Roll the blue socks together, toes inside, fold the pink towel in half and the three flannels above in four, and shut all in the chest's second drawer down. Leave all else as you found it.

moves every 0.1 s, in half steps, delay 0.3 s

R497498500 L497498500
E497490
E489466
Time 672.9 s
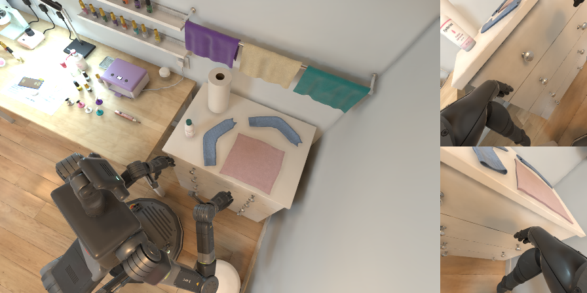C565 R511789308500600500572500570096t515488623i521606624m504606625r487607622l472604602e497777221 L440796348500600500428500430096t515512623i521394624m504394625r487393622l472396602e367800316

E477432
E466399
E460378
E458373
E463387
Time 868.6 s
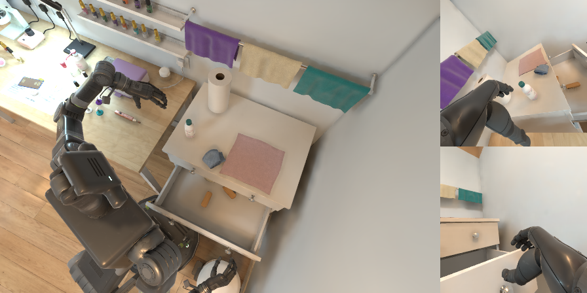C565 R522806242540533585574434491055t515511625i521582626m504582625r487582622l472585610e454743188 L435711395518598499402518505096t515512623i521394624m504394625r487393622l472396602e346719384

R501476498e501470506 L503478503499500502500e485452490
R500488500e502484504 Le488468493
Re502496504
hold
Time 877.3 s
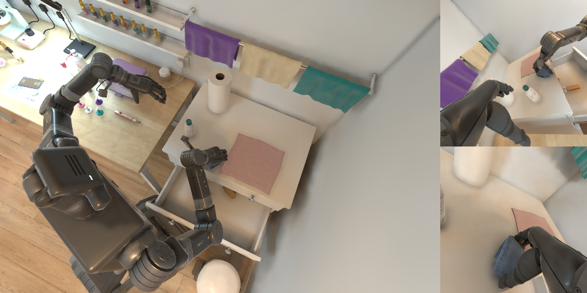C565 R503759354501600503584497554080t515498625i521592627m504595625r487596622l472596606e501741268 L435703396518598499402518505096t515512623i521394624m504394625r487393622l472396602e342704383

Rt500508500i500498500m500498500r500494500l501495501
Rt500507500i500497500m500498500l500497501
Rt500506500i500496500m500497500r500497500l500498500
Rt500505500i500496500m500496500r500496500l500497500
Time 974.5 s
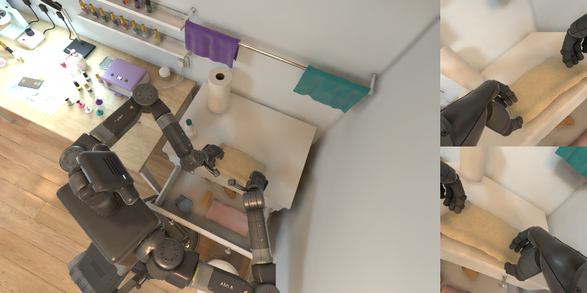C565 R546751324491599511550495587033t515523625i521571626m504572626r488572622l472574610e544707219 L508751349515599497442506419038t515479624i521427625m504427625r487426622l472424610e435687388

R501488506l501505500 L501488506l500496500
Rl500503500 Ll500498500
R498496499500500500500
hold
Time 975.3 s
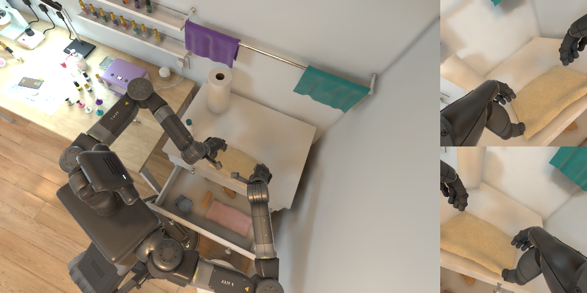C565 R548742328490599511550495587056t515511625i521582626m504582626r488583622l472584609e546706223 L510742352515599497442506419056t515489624i521418625m504418625r487417622l472415609e432682389

R495496509498480499500 L482458506504510498500
R496496512498474499500 L477446510505512497500e466462514
R493496515498466499500 L471438513508516496500
R495496516500462500500 L463432517508518496500
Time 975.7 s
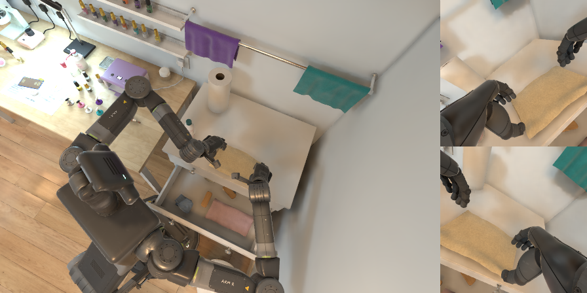C565 R548742329490599510544495590060t515510625i521584626m504584626r488584622l472587609e546706223 L508739353515599497440507421056t515489624i521418625m504418625r487417622l472415609e431680390

R493498518498460499500 L459436519508518496500
R493498518498460499500t500498500i500502500m500502500r500502500 L458442520507518495500
R491498518498460499500 L460446521507518495500
R489498517498460499500r500502500 L456450523507520495500
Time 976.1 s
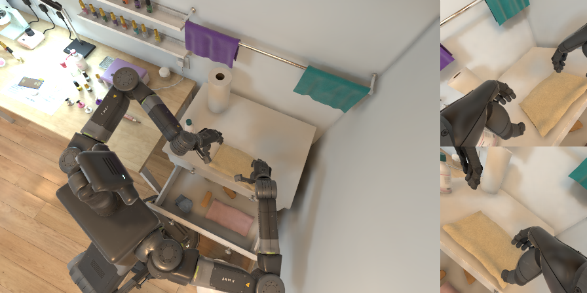C565 R547742331488599507523496597060t515509625i521585626m504584626r488584622l472587609e546706226 L503727356517599500431512428056t515489624i521418625m504418625r487417622l472415609e423673393

R489498517500462497500 L453458526505520497500
R488498518500462497500 L448462532505518497500e411490518
R488500518500462497500e505502538 L445464536504518498500
R486502517500462497500 L443466539504518498500
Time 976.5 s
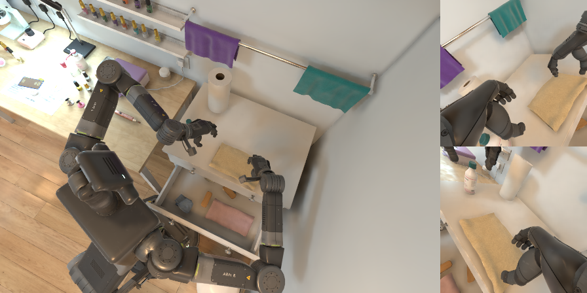C565 R546742335488599502495497600063t515508625i521586626m504586626r488586622l472587609e547708233 L495717360521598503423518438056t515489624i521418625m504418625r487417622l472415609e409669397

R485502519500460497500 L440466542503520497500
R482506519498460499500 L439468546504520495500
R483506517498460499500 L439470546504520495500
R483506517498462496500 L441474547505520497500
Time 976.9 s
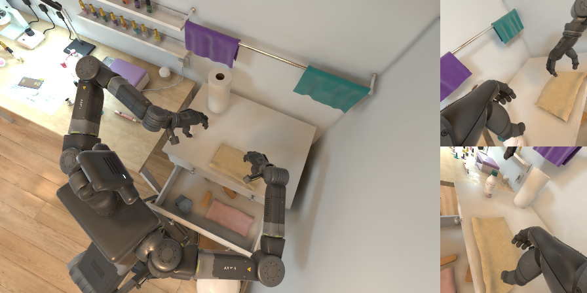C565 R544743338489599499470497595063t515508625i521586626m504586626r488587622l472587609e548708240 L485710367523597503417521449056t515489624i521418625m504418625r487417622l472415609e391668400

R485508516498462496500 L441478547504520498500
R485510516500462497500 L444480547504518498500
R486512514498460499500 L444482547504520495500
R486514514500460500500 L445482548504522495500
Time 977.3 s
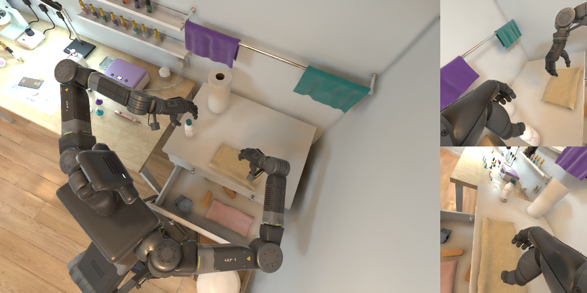C565 R541744342492600496446499584063t515508625i521586626m504586626r488587622l472587609e548710249 L473705376526597502411525462056t515489624i521418625m504418625r487417622l472415609e370674400

R487520513500460500500 L446484551504522495500
R488526511500464500500 L451486548505520497500
R490526510500468500500 L458490543505516497500
R492522507500476500500 L468492533503514497500
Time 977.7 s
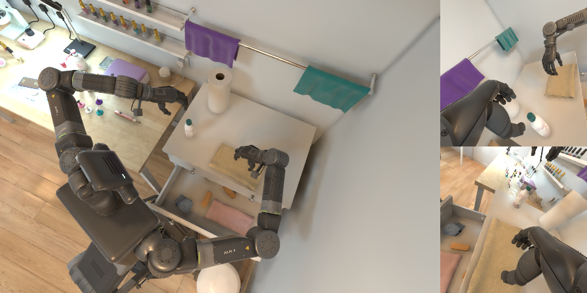C565 R538747345494600493425500566063t515508625i521586626m504586626r488587622l472587609e547711259 L463702386528596501407528475056t515489624i521418625m504418625r487417622l472415609e353680396

R495516503500482500500 L475492524501510498500
R497510500501488498500 L484494513501506498500
R498504499
L498498499
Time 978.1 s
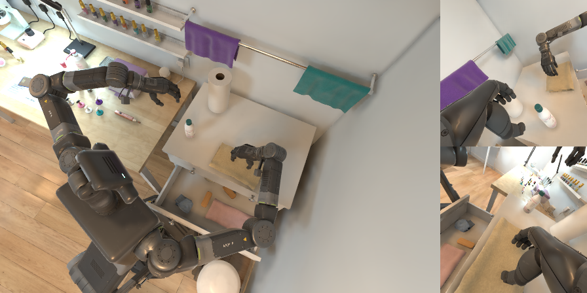C565 R536752347495600492413500550063t515508625i521586626m504586626r488587622l472587609e545713267 L455700394531595500406531486056t515489624i521418625m504418625r487417622l472415609e343685392

hold
hold
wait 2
R501498496e503492500 L501498496
hold
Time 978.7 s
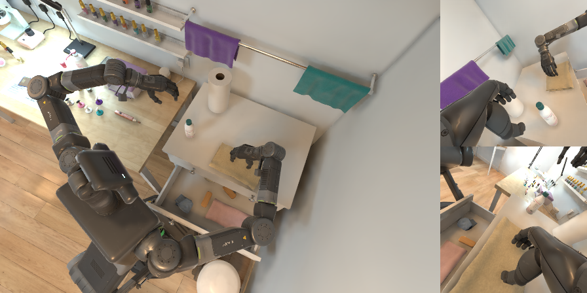C565 R536753347496600492411500546063t515508625i521586626m504586626r488587622l472587609e544714269 L454700396531595500406531487056t515489624i521418625m504418625r487417622l472415609e341686391

R504498495 L501498496502502501500
R503498497500500500500
hold
R498498499
R497504497 L500498497
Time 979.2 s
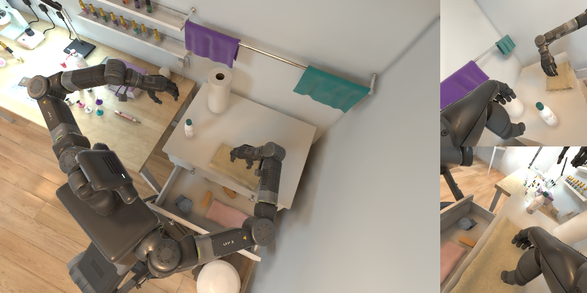C565 R536754347496600492411500546063t515508625i521586626m504586626r488587622l472587609e544713268 L454700396531595500406531488056t515489624i521418625m504418625r487417622l472415609e342685391

R496516499500502500500
R497526497
R496528499498502499500
R497522497498502499500
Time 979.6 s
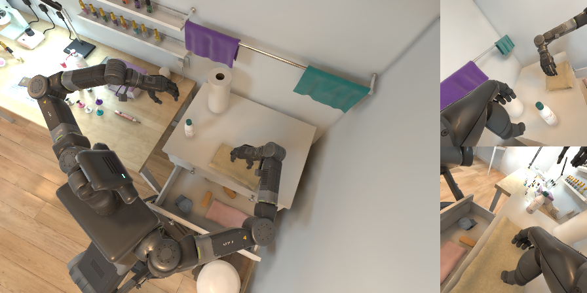C565 R536754347496600492411500546063t515508625i521586626m504586626r488587622l472587609e544713268 L454700396531595500406531488056t515489624i521418625m504418625r487417622l472415609e342685391

hold
hold
hold
hold
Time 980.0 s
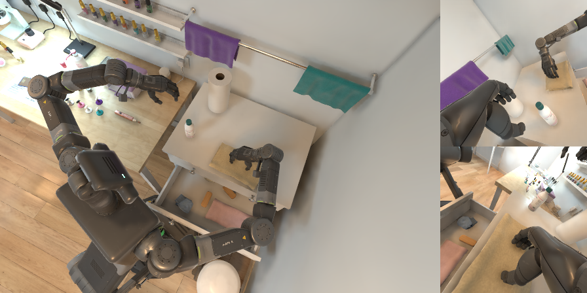C565 R536759347496600491412501548063t515508625i521586626m504586626r488587622l472587609e544715268 L454700396531595500406531488056t515489624i521418625m504418625r487417622l472415609e342685391

R498500499m500501500
R498502499
R500504497
R500506497
hold
Rm500501500
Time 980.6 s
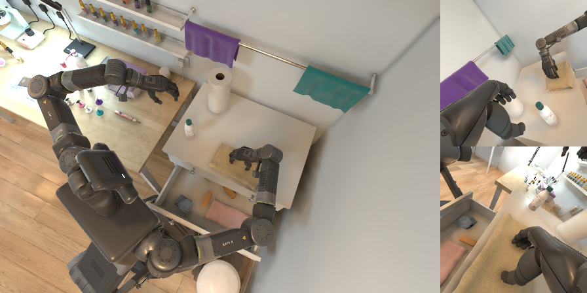C565 R536760347496600491412501548064t515508625i521586626m504586625r488587622l472587609e544715268 L454700396531595500406531488056t515489624i521418625m504418625r487417622l472415609e342685391

hold
Rm500501500
R500504497
hold
Ri500500499
hold
Rt500499499
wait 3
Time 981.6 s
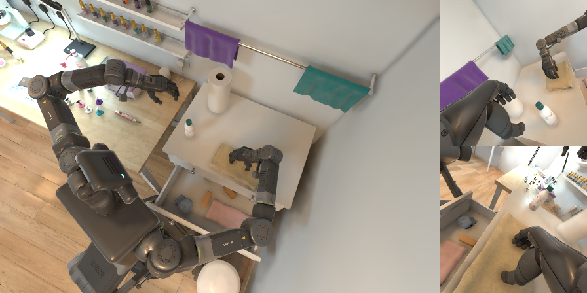C565 R536760347496600492412500548064t515507624i521587625m504586625r488587622l472587609e544716268 L454700396531595500406531488056t515489624i521418625m504418625r487417622l472415609e342685391

Rm500502501r499500500
Rt500500501i500499501
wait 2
R500504497t500503500i500497500m500498500r500497500l500499500
Rt500507500r500494500l500497500
Rt501514499i500494500m500496500l500497500
Rt501520498i500490500m500494500r500495500l500497500
Rt501517497i500489499m500493499r500495500l500496500
Rt500510499i500491499m500493500r500493500l500493500
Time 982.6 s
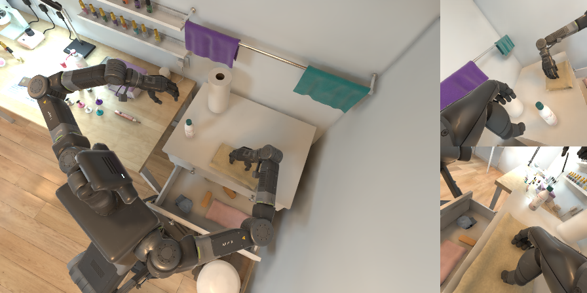C565 R535760347496600492412500548060t515509624i521585626m504585625r487584622l472585609e544716268 L454700396531595500406531488056t515489624i521418625m504418625r487417622l472415609e342685391

Rt500503500m500494500r500493500l500493500
Rt499498501i500499500m500497501r500496500l500496500
Rt499492501i500502500m500500501r500501500l500502500
Rt499488502i500504501m500502501r500503500l500504500
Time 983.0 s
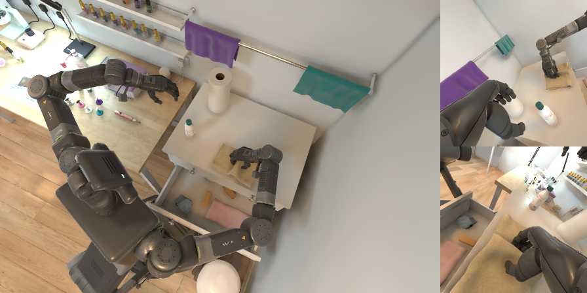C565 R535760347496600492412500548032t516529622i521574625m504578624r487578622l472579609e544716268 L454700396531595500406531488056t515489624i521418625m504418625r487417622l472415609e342685391

Rt499489501i500504500m500503500r500504500l500504500
Rt499492501i500504501m500503501
Rt500494500i500503500
Rt500496500r501502500
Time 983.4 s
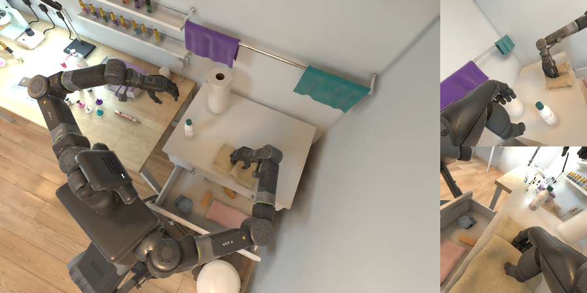C565 R535760347496600492412500548038t515522624i521574625m504575625r487575622l472578609e544716268 L454700396531595500406531488056t515489624i521418625m504418625r487417622l472415609e342685391

Rt500502500i500498500m500499501r500498500l500497500
Rt500507499i500497500m500499500r500494500l500494500
Rt501515498i500493499m500497499
Rt501521496i500490498m500495499r500495500l500496500
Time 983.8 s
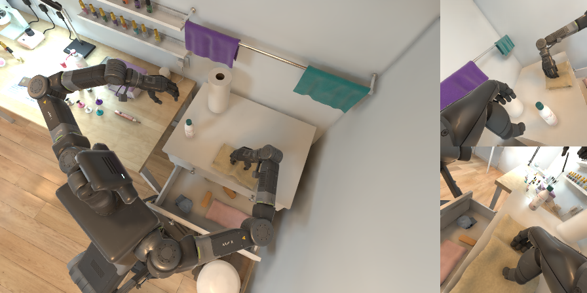C565 R536760347496600492412501548048t515514624i521577625m504577625r487578621l472580609e544716268 L454700396531595500406531488056t515489624i521418625m504418625r487417622l472415609e342685391

Rt501520496i500490498m500495499r500496500l500497500
Rt501515497i500491499m500494500r500495500l500496500
Ri500493499m500495500r500495500l500495500
Ri500494499m500495500r500495500l500495500
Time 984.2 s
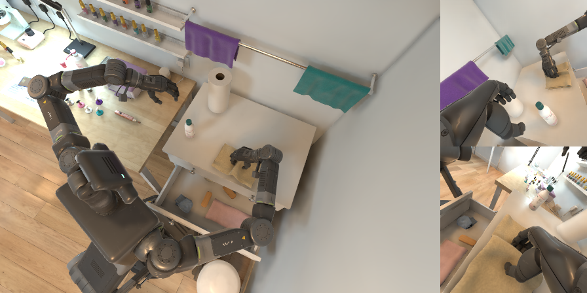C565 R535760347496600492412501548029t516528623i521571624m504573624r487572622l472574609e544716268 L454700396531595500406531488056t515489624i521418625m504418625r487417622l472415609e342685391

R501504496t500505499i500494499m500495500r500495500l500495500
Rr500496500
Rt501508498i499493499m500496500r500496500l501497500
Rt501513495i499490498m500495499r500496500l501497500
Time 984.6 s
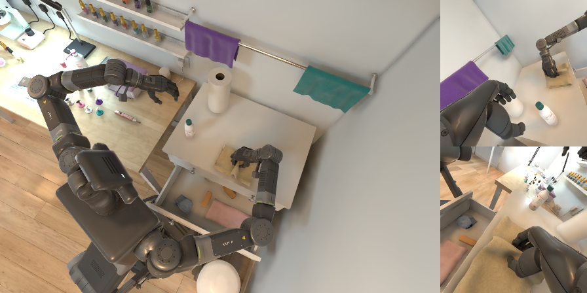C565 R535760347496600492412501548011t516539621i521564624m504567624r487567622l472568609e544716268 L454700396531595500406531488056t515489624i521418625m504418625r487417622l472415609e342685391

Rt501515494i499489497m500494499l500497500
Rt502518492i500487496m500493498r500497500l500497500
Rt502518492i500487496r500497500
Rt502519492i500487496r500497500l500498500
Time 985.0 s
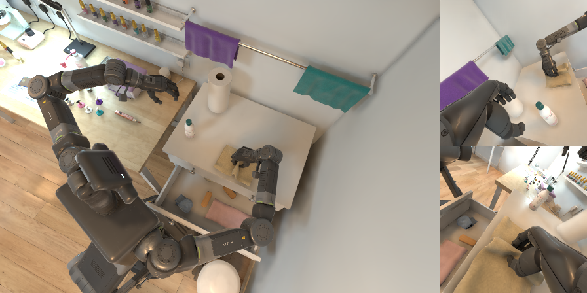C565 R535760347496600492412501548008t516540621i521562624m504563624r487562622l473564609e544716268 L454700396531595500406531488056t515489624i521418625m504418625r487417622l472415609e342685391

Ri499486495m500494498
Rt502520491r500497500l500498500
Ri499485495m500493498
hold
Rl500499500
Rt502521491i500485495r500498499l500499500
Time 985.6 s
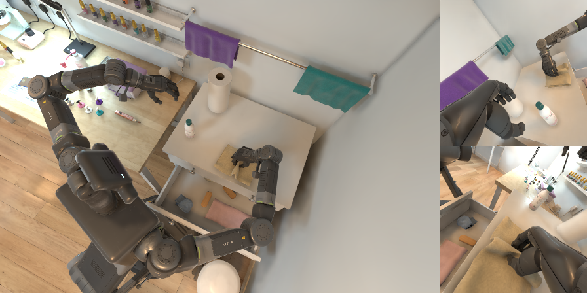C565 R535760347496600492412501548004t516541622i521561625m504560624r487558622l472559609e544716268 L454700396531595500406531488056t515489624i521418625m504418625r487417622l472415609e342685391

R501502496l500499500
R501498496i499484495m501493498l500499500
R501490496501500498500t502522490r500498500l500499500
R500482497i499483494m500492498l500499500
R500472497t502523489m500492497r500498500l500498500
R500464497i499483493r500498500
R500458497
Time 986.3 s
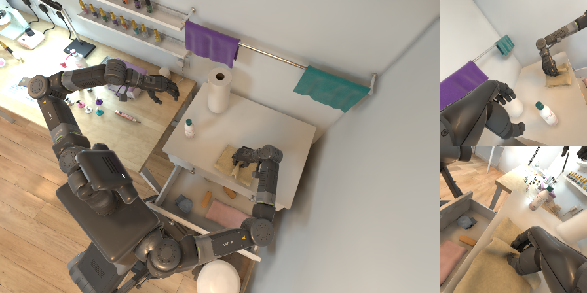C565 R535760347496600492412501548003t516541622i521560626m504559625r487556621l472557609e544716268 L454700396531595500406531488056t515489624i521418625m504418625r487417622l472415609e342685391

R500458497501500498500t502524489
R498458499
R500458497m500492497r500499500l500499500
R500458497503500500500i498482494
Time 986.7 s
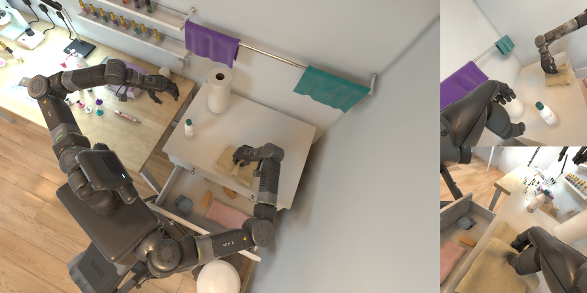C565 R536754347497600492412501548003t517541623i522560625m504558625r487554622l472555609e545713267 L454700396531595500406531488056t515489624i521418625m504418625r487417622l472415609e342685391

R500460497
R501458498i499482493r500499500
R498458499t503525488i500481492m501492496l500499500
R498458499r500499500
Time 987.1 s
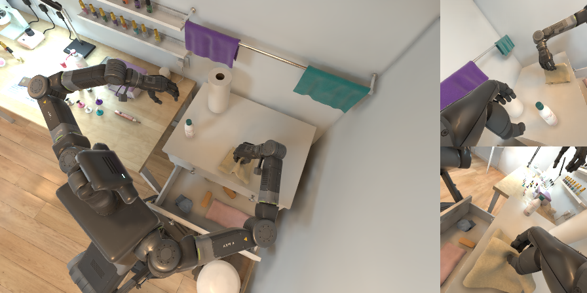C565 R536746347498600493412501548002t516541623i521560626m504558625r487553622l472554609e545710267 L454700396531595500406531488056t515489624i521418625m504418625r487417622l472415609e342685391

R500458497501500498500i499482493e504476501
R500460497
R500468497
R500474497
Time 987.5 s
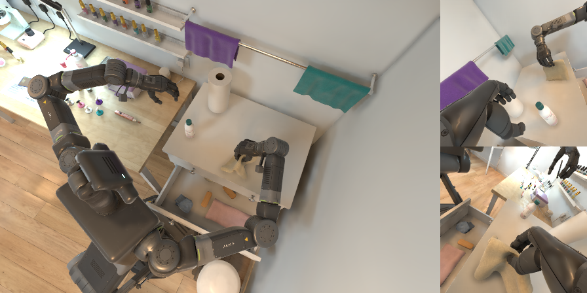C565 R536738347498600494412501548002t517541623i522559626m504557625r487552622l472553609e546707268 L454700396531595500406531488056t515489624i521418625m504418625r487417622l472415609e342685391

R501478498
R500486497
R498492499
hold
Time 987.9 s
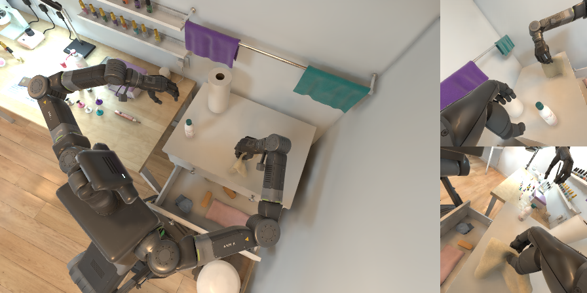C565 R536732347498600494412501548002t517541623i523559626m504557625r487552622l472553609e546704268 L454700396531595500406531488056t515489624i521418625m504418625r487417622l472415609e342685391

R500498497
hold
R500498497503500500500
hold
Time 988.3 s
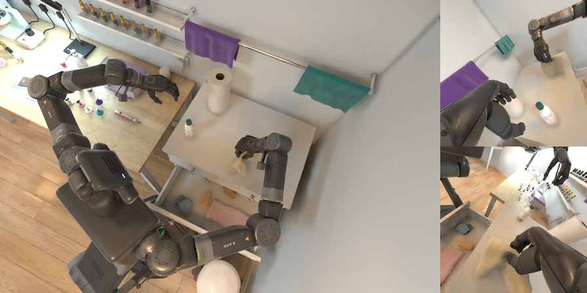C565 R536730347498600494412501548002t517541623i523559626m504557625r487552622l472553609e546703269 L454700396531595500406531488056t515489624i521418625m504418625r487417622l472415609e342685391

hold
hold
hold
hold
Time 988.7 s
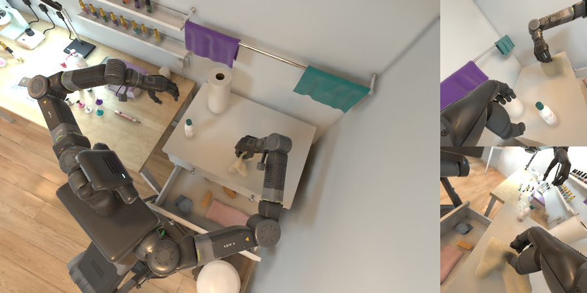C565 R536730347499600495412501548002t517541623i523559626m504557625r487552622l472553609e546703268 L454700396531595500406531488056t515489624i521418625m504418625r487417622l472415609e342685391

hold
hold
R500498497
hold
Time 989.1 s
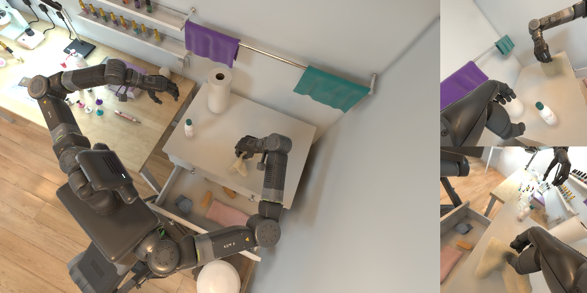C565 R536730347498600495412501548002t517541623i523559626m504557625r487552622l472553609e546703268 L454700396531595500406531488056t515489624i521418625m504418625r487417622l472415609e342685391

hold
hold
hold
hold
